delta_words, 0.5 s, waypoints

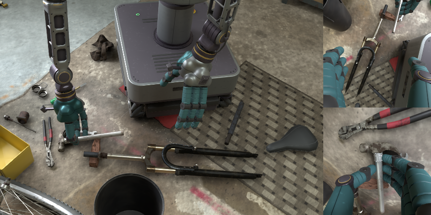R -305 1366 945, 10 96 -25, -3 26 97, 16, tips 0 -17 231, 37 25 234, 0 28 234, -37 30 234. L 129 1055 927, -31 94 -13, -37 0 93, 202, tips 0 119 232, 37 -117 235, 0 -116 235, -37 -117 234. Camera 1402, 5 76 65, 100 -7 0

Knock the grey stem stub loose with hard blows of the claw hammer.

R right 1 up 7 tipaway 0 close 15t500516492i500491497m500491498r500489497 L right 12 up 25 near 1 tipnear 1 cw 2 tipleft 5 close 20t500487500i500515500m500515500r500516501
